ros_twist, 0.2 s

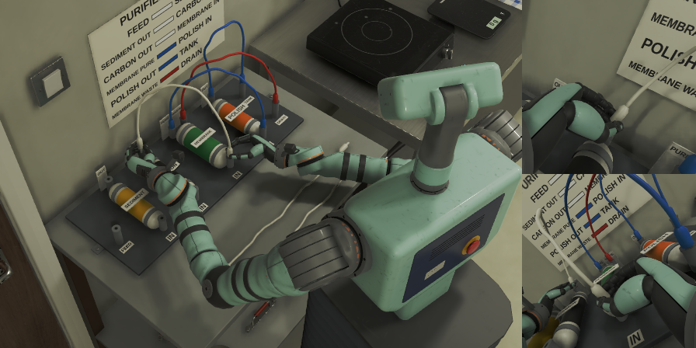R 531 85 82, 25 97 -9, 97 -25 -1, 9, tips 13 30 104, 17 51 105, 4 52 104. L 675 267 84, 81 -50 -31, -55 -83 -10, 7, tips 16 -30 103, 18 -52 105, 3 -47 105. Base. Camera -406 698 1411, 50 -37 -78, -58 -81 2

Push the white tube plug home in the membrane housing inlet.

right_twist: {linear: {x: -0.002, y: 0.001, z: 0.001}, angular: {x: 0.00, y: 0.00, z: 0.00}}
right_gripper: {position: 0.000}
right_thumb: {thumb_x: 0.000, thumb_y: 0.000, thumb_z: 0.000}
right_index: {index_x: 0.000, index_y: 0.000, index_z: 0.000}
right_middle: {middle_x: 0.000, middle_y: 0.000, middle_z: 0.000}
left_twist: {linear: {x: -0.011, y: 0.004, z: 0.000}, angular: {x: 0.25, y: 0.55, z: 0.07}}
left_gripper: {position: 0.000}
left_thumb: {thumb_x: 0.000, thumb_y: 0.000, thumb_z: 0.000}
left_index: {index_x: 0.000, index_y: 0.000, index_z: 0.000}
left_middle: {middle_x: 0.000, middle_y: 0.000, middle_z: 0.000}
cmd_vel: {linear: {x: 0.000, y: 0.000}, angular: {z: 0.00}}
